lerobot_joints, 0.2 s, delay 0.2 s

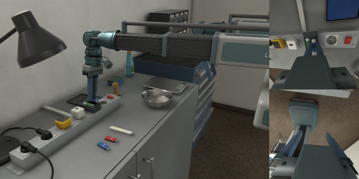R joints 0 5 6 0 -111 0, 378 -170 905, -35 -1 -93, 1 -100 1, 80. L joints 9 134 162 -9 -88 -9, 740 316 892, 0 16 -99, -1 -99 -16, 13. Torso joints 639. Camera 144 954 1294, 48 -78 -39, -85 -52 -1
{"right_j1.pos": -0.2, "right_j2.pos": 4.5, "right_j3.pos": 6.2, "right_j4.pos": -0.4, "right_j5.pos": -110.7, "right_j6.pos": -0.1, "right_grip.pos": 100, "left_j1.pos": 8.8, "left_j2.pos": 134.4, "left_j3.pos": 162.2, "left_j4.pos": -9.1, "left_j5.pos": -88.4, "left_j6.pos": -9.1, "left_grip.pos": 16, "t1.pos": 638.9}

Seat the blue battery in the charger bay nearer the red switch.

{"right_j1.pos": -0.3, "right_j2.pos": 4.7, "right_j3.pos": 6.4, "right_j4.pos": -0.4, "right_j5.pos": -110.7, "right_j6.pos": 0.0, "right_grip.pos": 100, "left_j1.pos": 8.8, "left_j2.pos": 134.7, "left_j3.pos": 162.4, "left_j4.pos": -9.1, "left_j5.pos": -88.4, "left_j6.pos": -9.0, "left_grip.pos": 0, "t1.pos": 633.8}
